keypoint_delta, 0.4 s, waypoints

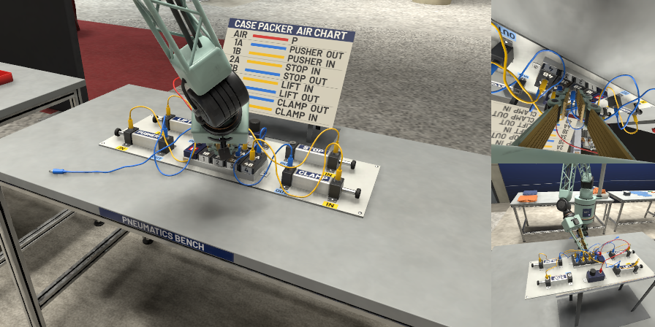R -44 481 936, -1 68 73, -100 0 -1, 21. Camera 567, 1 49 87, 100 -3 0

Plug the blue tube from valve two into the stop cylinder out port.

R489443456500517481501510488
